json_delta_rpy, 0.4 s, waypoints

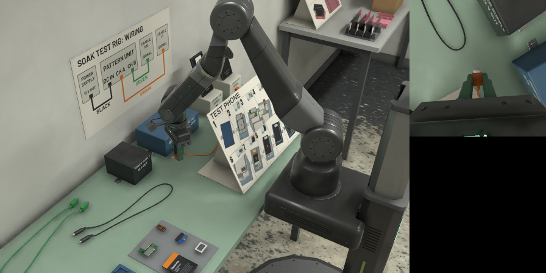R 510 90 84, 0 0 -100, 86 -51 0, 19. Base. Camera -215 1075 1074, 43 -68 -60, -85 -53 -1

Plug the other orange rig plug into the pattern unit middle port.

{"arm": {"position": {"x": 39.9, "y": -81.0, "z": 19.7}, "rotation": {"roll": -0.3, "pitch": -0.2, "yaw": -36.6}, "grip": 0.09}}
